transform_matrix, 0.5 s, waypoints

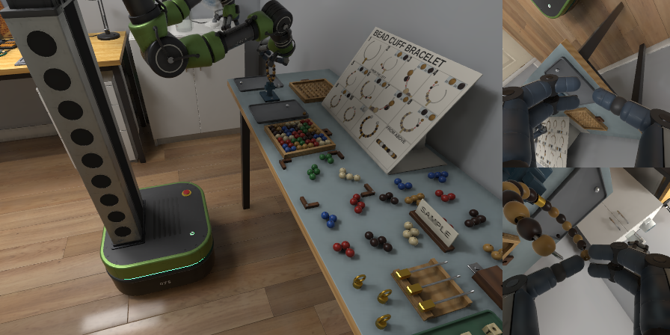R 539 46 942, -10 80 -59, -81 28 51, 3, tips 0 -11 129, 12 11 131, -12 8 131. L 473 343 931, 0 -50 -87, 71 61 -35, 13, tips 0 15 130, 12 -15 131, -12 -14 131. Base. Camera 190 -990 1308, 20 75 -63, 97 -26 0
right matrix: -0.573 -0.814 -0.095 0.539 -0.533 0.281 0.798 0.046 -0.623 0.508 -0.595 0.942; gripper: 0.003; thumb: 0.000 -0.011 0.129; index: 0.012 0.011 0.131; middle: -0.012 0.008 0.131
left matrix: -0.707 0.708 -0.002 0.473 0.614 0.612 -0.499 0.343 -0.352 -0.354 -0.867 0.931; gripper: 0.013; thumb: 0.000 0.015 0.130; index: 0.012 -0.015 0.131; middle: -0.012 -0.014 0.131
base: 0.000 0.000 0.000

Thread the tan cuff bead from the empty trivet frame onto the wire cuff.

right matrix: -0.573 -0.814 -0.095 0.539 -0.532 0.282 0.798 0.046 -0.623 0.508 -0.595 0.942; gripper: 0.007; thumb: 0.000 -0.014 0.130; index: 0.012 0.013 0.131; middle: -0.012 0.011 0.131
left gripper: 0.012
